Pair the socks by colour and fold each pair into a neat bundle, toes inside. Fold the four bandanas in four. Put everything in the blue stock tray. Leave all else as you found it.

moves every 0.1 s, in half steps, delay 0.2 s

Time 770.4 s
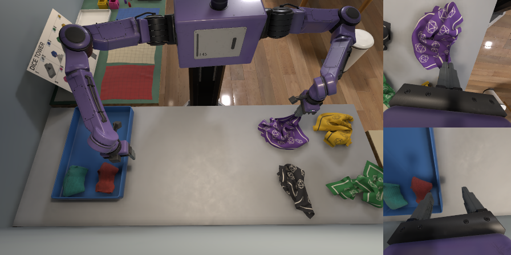C565 R429710311500600500599500512070e405626386 L623711361500600499506501600002e661649435

L463394457
L461390461501500504500
L456388465501500504500
L453386467502500506500
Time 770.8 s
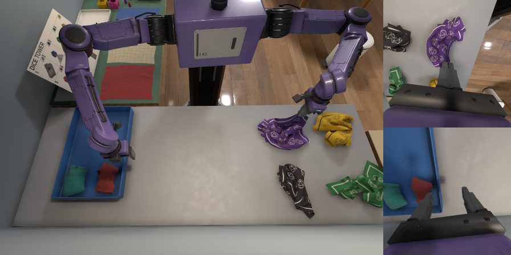C565 R429710311500600500599500512070e405626386 L618694353499600499506501600002e660641425

L452386470502500506500
L449386472500500507500
L446388472500500507500
L443392474500500507500
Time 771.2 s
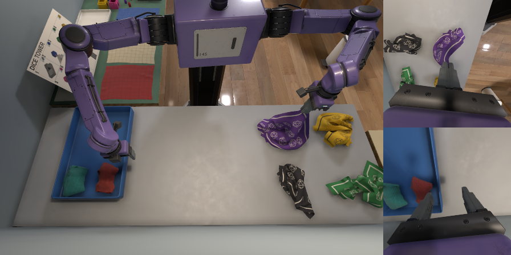C565 R429710311500600500599500512070e405626386 L610676348496600500506500600002e658632416

L440396473500500507500
L437400473501500509500
L433402473501500509500
L427404472500500510500
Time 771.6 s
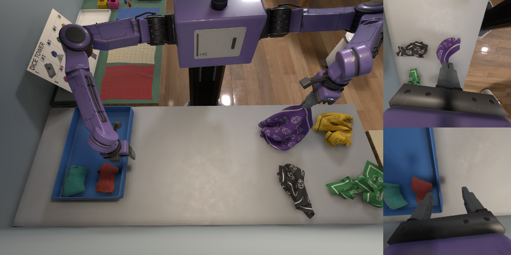C565 R429710311500600500599500512070e405626386 L601658344493600500506500600002e653622408

L421404474500500510500
L416404473500500510500
L412406476501500512500
L406410477501500512500
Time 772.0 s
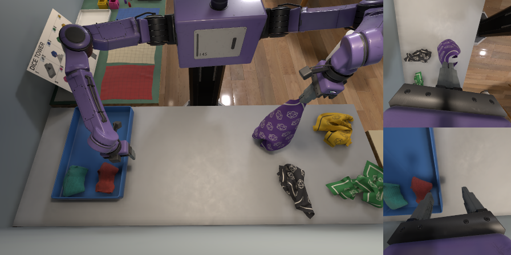C565 R429710311500600500599500512070e405626386 L589642339488599500506500600002e645612400

L402414478499500513500
L399422480499500513500
L397428481499500513500
L394440484502500513500
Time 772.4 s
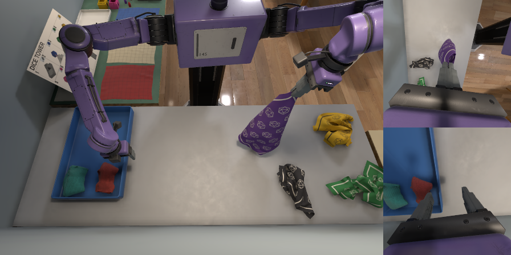C565 R429710311500600500599500512070e405626386 L574627335482598501506500600002e634604392

L392448485500500514500
L389458487500500514500
L387464491499500513500
L386472494499500513500
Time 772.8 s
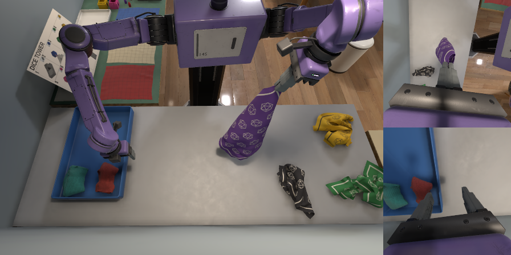C565 R429710311500600500599500512070e405626386 L557617333475597502506500600002e622600386

L390478496501500512500
L406486497500500510500
L426490498501500509500
L454496498
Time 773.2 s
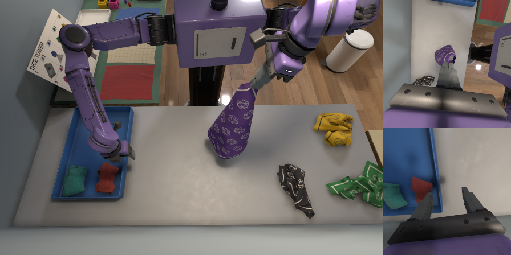C565 R429710311500600500599500512070e405626386 L538613332469595502506500600002e610598381

hold
hold
L500500500498498501500
hold
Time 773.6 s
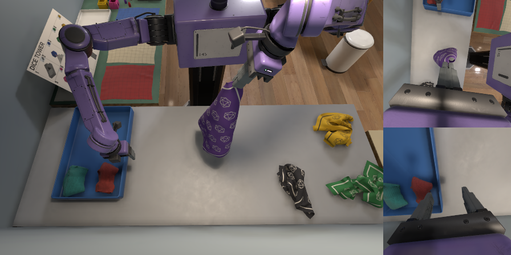C565 R429710311500600500599500512070e405626386 L530612331466594502506500600002e606598379

hold
hold
L501498502
hold
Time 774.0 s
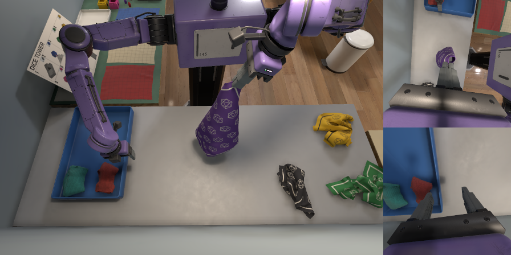C565 R429710311500600500599500512070e405626386 L530612331466594501505501600002e607598379

hold
hold
hold
hold
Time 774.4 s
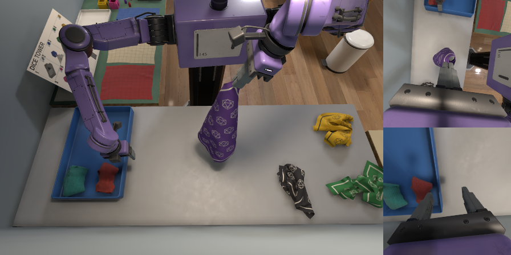C565 R429710311500600500599500512070e405626386 L531612331466594501505501600002e607598379

hold
hold
hold
hold
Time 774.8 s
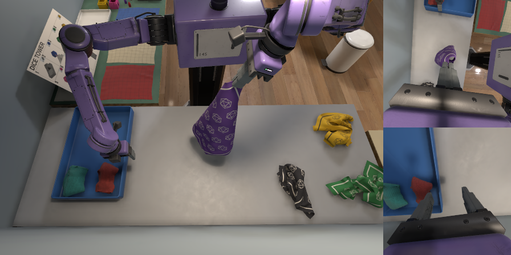C565 R429710311500600500599500512070e405626386 L531612331466594501505501600002e607598379

hold
hold
hold
hold
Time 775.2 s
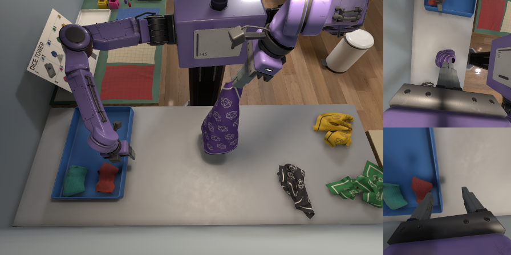C565 R429710311500600500599500512070e405626386 L531612331466594501505501600002e607598379

hold
hold
hold
hold
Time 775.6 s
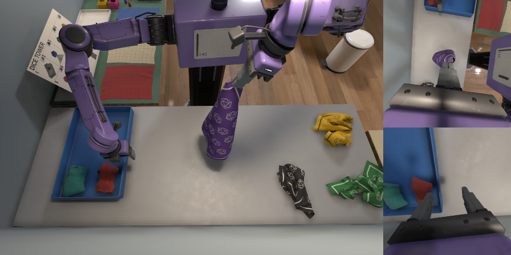C565 R429710311500600500599500512070e405626386 L531612331466594501505501600002e607598379

hold
hold
hold
hold
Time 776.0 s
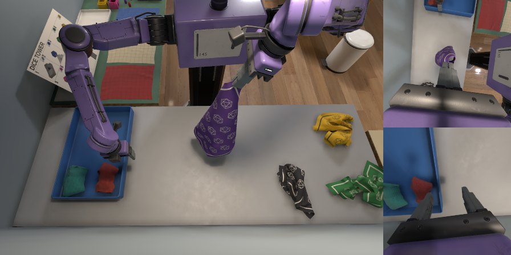C565 R429710311500600500599500512070e405626386 L531612331466594501505501600002e607598379

hold
hold
hold
hold
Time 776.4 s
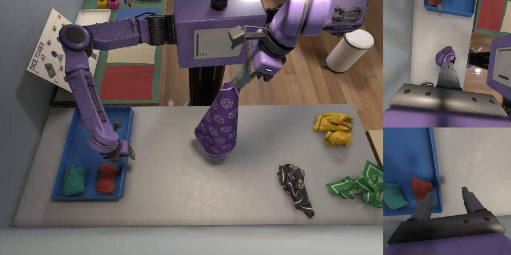C565 R429710311500600500599500512070e405626386 L531612331466594501505501600002e607598379

hold
hold
hold
hold
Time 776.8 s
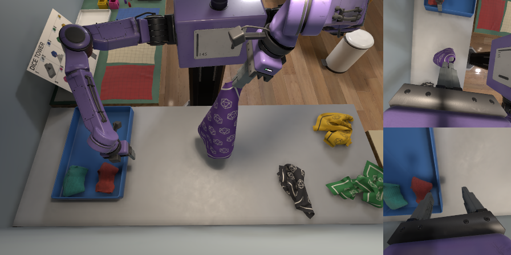C565 R429710311500600500599500512070e405626386 L531612331466594501505501600002e607598379

hold
hold
hold
hold
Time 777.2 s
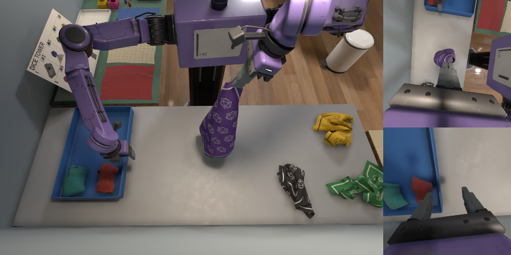C565 R429710311500600500599500512070e405626386 L531612331466594501505501600002e607598379

hold
hold
hold
hold
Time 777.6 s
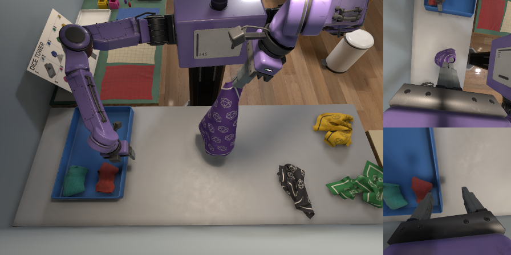C565 R429710311500600500599500512070e405626386 L531612331466594501505501600002e607598379

hold
hold
hold
hold
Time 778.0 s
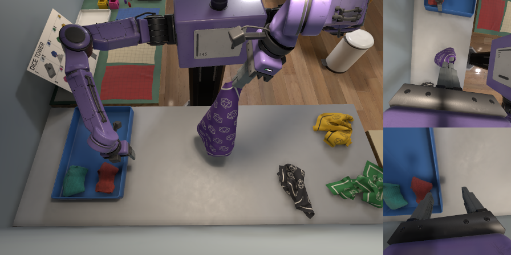C565 R429710311500600500599500512070e405626386 L531612331466594501505501600002e607598379

hold
hold
hold
hold
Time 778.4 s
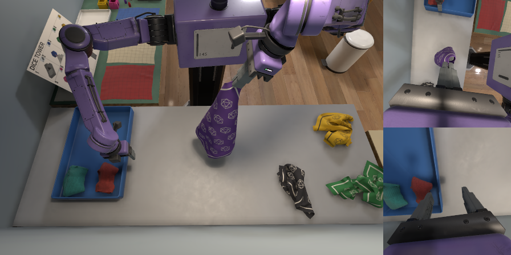C565 R429710311500600500599500512070e405626386 L531612331466594501505501600002e607598379

hold
R509498503499494498500 L501500497
R520498508498488494500 L500500493
R535496512496480488500 L501502487
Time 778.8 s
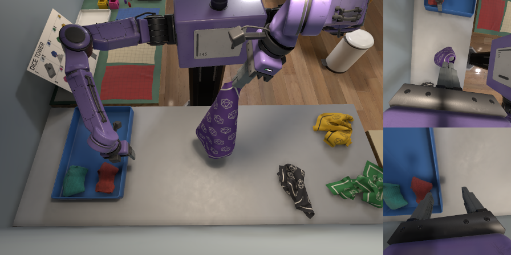C565 R429710311501600500599499512070e405626386 L531612331466594501505501600002e607598379

R546496514495476482497 L502502482
R556496517492472479500 L502502479
R561496518491470477500 L502504479
R564496522490468475500 L504504478
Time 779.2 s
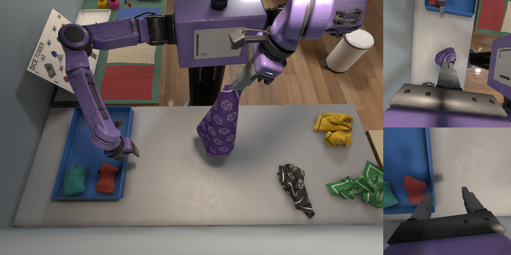C565 R436710313509600498597492525067e403628388 L531612329466594501505500600002e605598378

R566496522487466475500 L504506478
R566496522487468475500 L504506478
R566496522485468474496 L502508479
R564496522485470474500 L504508481
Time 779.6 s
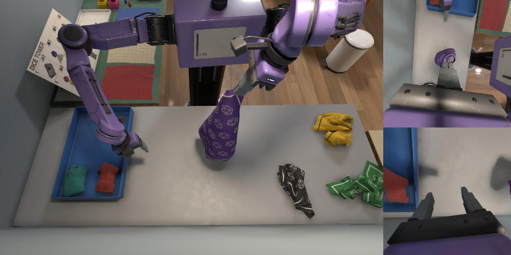C565 R447709316523597494589482543067e400631392 L531613325466594501505500600002e603599377

R564496522485470474500 L504510481
R564498522483470473500 L505510482
R566498522482472474500 L503510483
R565498520479474473500 L503512483
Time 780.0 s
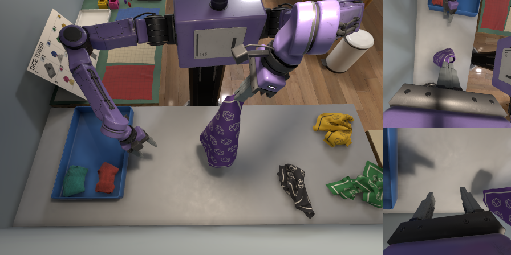C565 R457709320538592491577474559063e398635396 L532614322466594501505500600002e602600376

R565498520479474473496 L504512485
R564500522479474473500 L503512486
R564500522477476474500 L504512488
R564500522477478474500 L504514488
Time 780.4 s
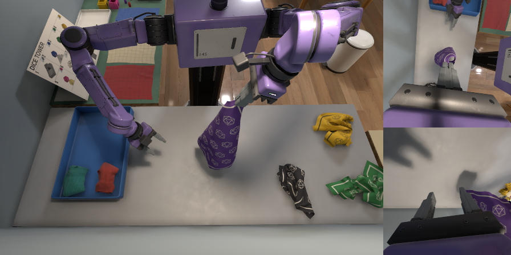C565 R468708323552584488562472573059e397638398 L532616319466594501505500600002e601601375

R565500523476478473500 L504516488
R564500522476478473500 L505518489
R563502524473480472496 L505520489
R564500522473480472500 L505522489
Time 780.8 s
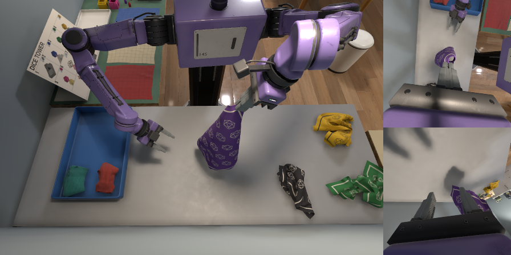C565 R478709326566574485548474584059e396641400 L533619317466594501505501600002e601602374

R565500523473482472500 L505524489
R564500522472484471500 L503526491
R562502523471484472497 L504528492
R562502523471486472500 L504530492
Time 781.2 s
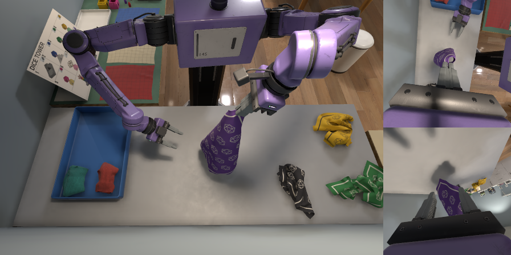C565 R489709330578560483535481592055e396643399 L533623315466594501505500600002e603604373

R562504523471488472500 L504532492
R559504522472490473500 L505532494
R555504520475490474500 L504530495
R546502517477492477500 L505524497
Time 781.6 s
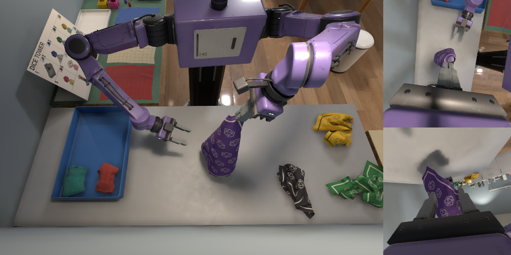C565 R499709333588544480526491596052e397646396 L534628314466594501505500600002e605606372

R536502514482494481500 L503520498
hold
R511500505
hold
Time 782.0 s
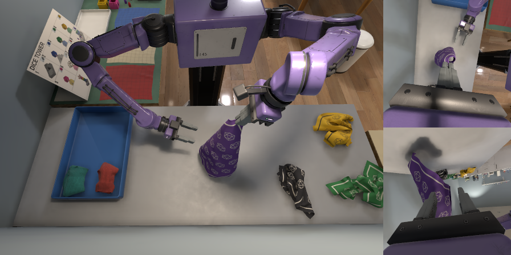C565 R505710336592532480522499598052e398651394 L535632313466594501505501600002e606608372

hold
R500500500
hold
hold
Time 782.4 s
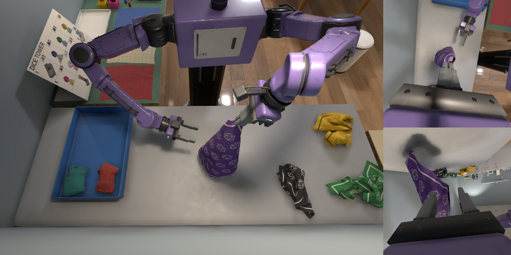C565 R506710336593531480522500598052e398651394 L535632313466594501505501600002e607608372

hold
hold
hold
hold
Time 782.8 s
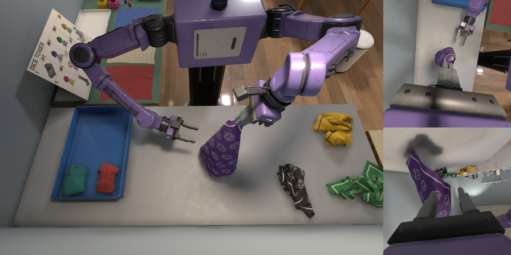C565 R506710336593531480522500598052e398651394 L535632313466594501505501600002e607608372

hold
hold
hold
hold
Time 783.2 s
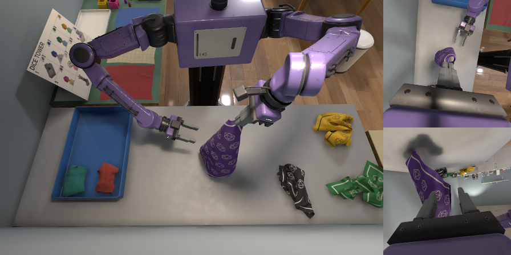C565 R506710336593531480522500598052e398651394 L535632313466594501505501600002e606608372

hold
hold
hold
hold
hold
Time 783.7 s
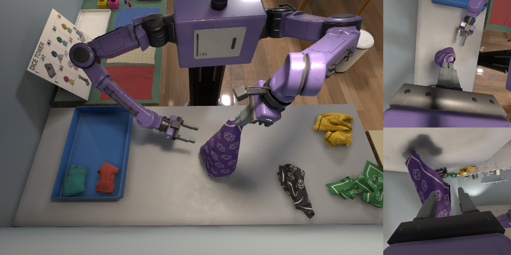C565 R506710336593531480522500598052e398651394 L535632313466594501505501600002e606608372

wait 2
R507500500499500498496
R516502501498498494493
R527502501499496491500
R536504499498496490497
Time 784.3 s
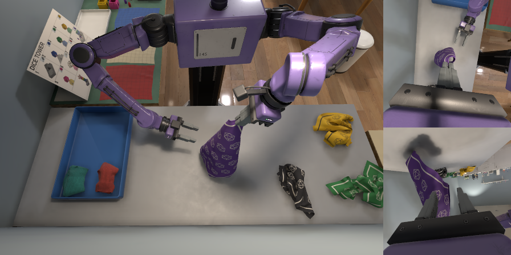C565 R506710336593530480521500598045e399652393 L535632313466594501505501600002e606608372

R543504499498494490500
R546504500498494490500
R548502499498496490500
R548502499499496491496
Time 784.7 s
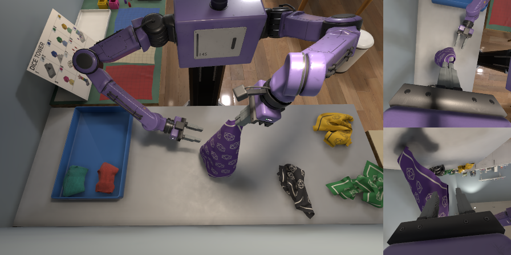C565 R513711336595525482518500598042e401655389 L535632313466594501505501600002e606608372

R548502499498498494500
R548500496498498494500
R548500496499498496500
R548500496499498496500
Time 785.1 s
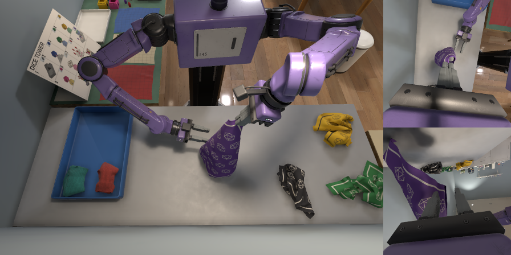C565 R521711335597520484516500599038e405660384 L535632313466594501505501600002e606608372

R547500494
R543500495
R534500493499500498500
R525500495
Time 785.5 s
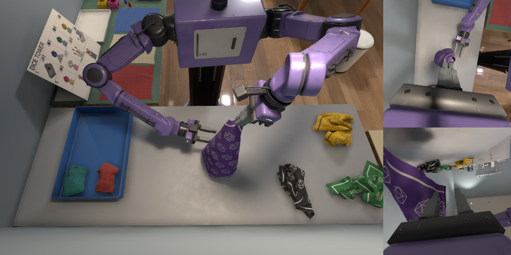C565 R528711334597518485515500599038e409663379 L535632313466594501505501600002e606608372

R518500497
hold
hold
hold
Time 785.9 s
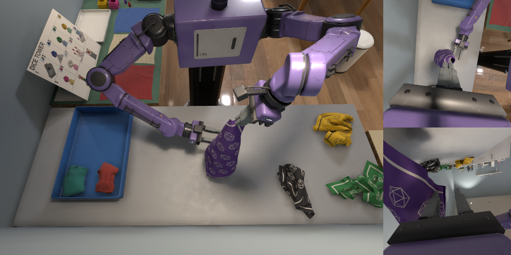C565 R532711334597518485515500599038e411665377 L535632313466594501505501600002e606608372

hold
hold
hold
hold
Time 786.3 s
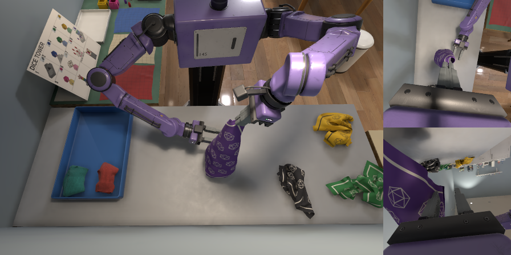C565 R532711334597518485515500599038e411665377 L535632313466594501505501600002e606608372

hold
hold
hold
hold
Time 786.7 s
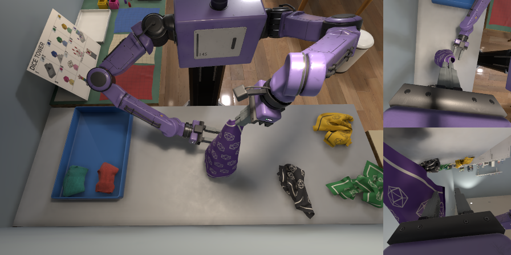C565 R532711334597518485515500599038e411665377 L535632313466594501505501600002e607608372

hold
hold
hold
hold
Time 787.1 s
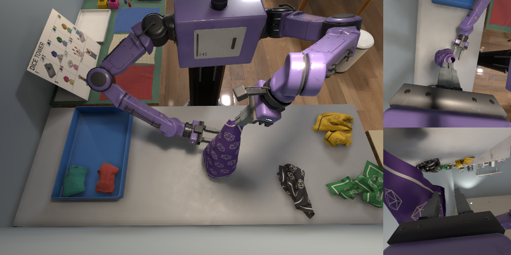C565 R532711334597518485515500599038e411665377 L535632313466594501505501600002e606608372

hold
hold
hold
hold
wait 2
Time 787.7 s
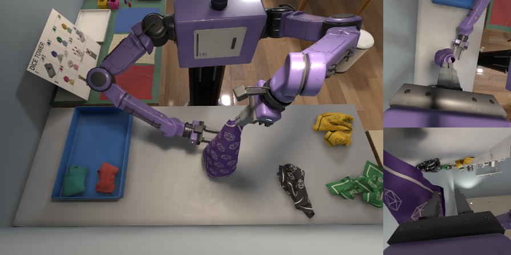C565 R532711334597518485515500599038e411665377 L535632313466594501505501600002e606608372

hold
R502500503500498500500
R506502505500496500500
R510502508500494500500
R515502507500494500500
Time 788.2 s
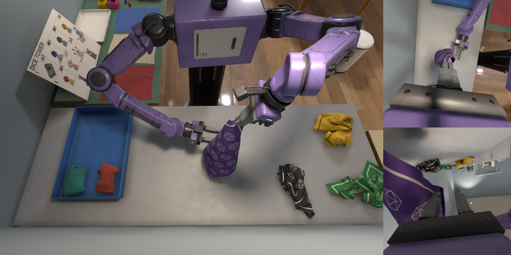C565 R532711334597518486515500599038e412665377 L535632313466594501505501600002e606608372

R516502506
R519502504
R520500501
R522500500
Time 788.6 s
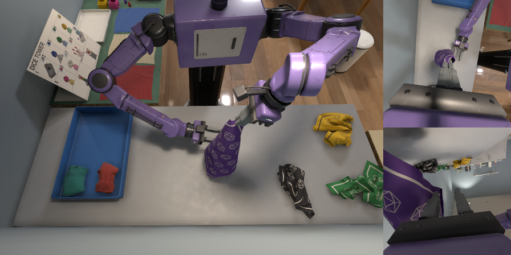C565 R535711335598518488512500599038e413665375 L535632313466594501505501600002e606608372

R520500498
R523500498
R522498497
R522498497
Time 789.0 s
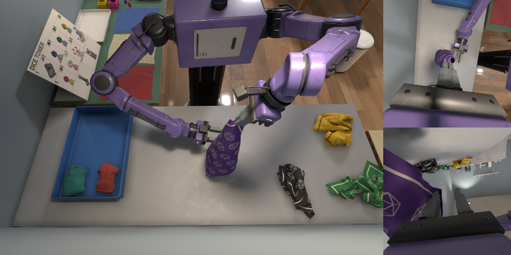C565 R538711335598518488512500599038e415666373 L535632313466594501505501600002e606608372

R518500497
R513500498
hold
R504500499
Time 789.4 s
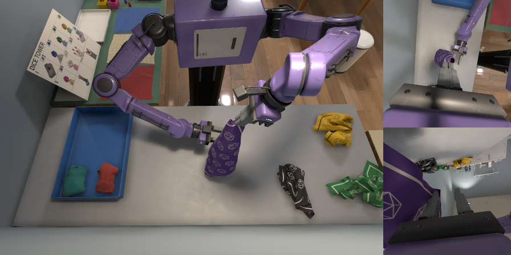C565 R541711334598518488512500599038e418668372 L535632313466594501505501600002e606608372

hold
hold
hold
hold
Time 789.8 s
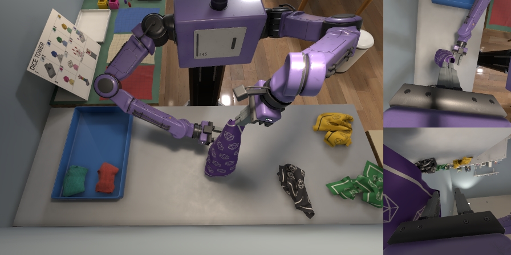C565 R542711334598518488512500599038e418668372 L535632313466594501505501600002e606608372

hold
hold
hold
hold
hold
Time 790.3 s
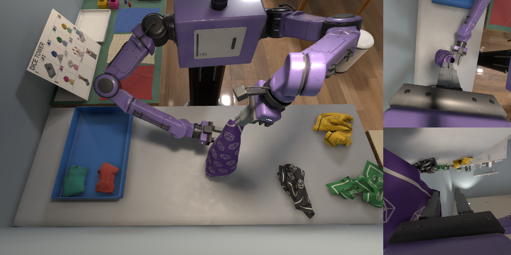C565 R542711334598518488512500599038e418668372 L535632313466594501505501600002e606608372

hold
hold
hold
hold
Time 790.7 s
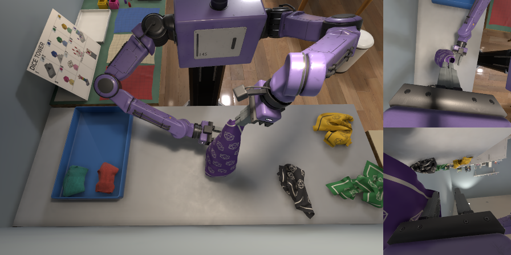C565 R542711334598518488512500599038e418668372 L535632313466594501505501600002e606608372

hold
hold
hold
hold
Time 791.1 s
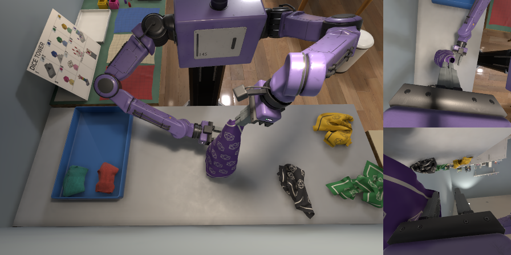C565 R542711334598518488512500599038e418668372 L535632313466594501505501600002e606608372

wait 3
R498500497
R497500492
R499500491
R502500492
R505500494
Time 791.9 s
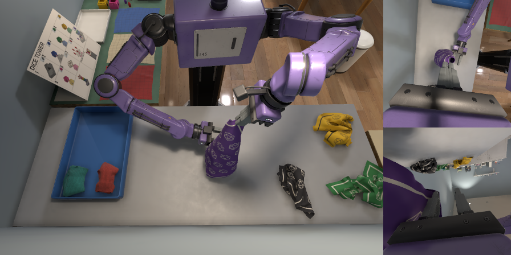C565 R542711333598518488512500599038e418668371 L535632313466594501505501600002e606608372

R508500494
R514500495
R519500496
R525500497
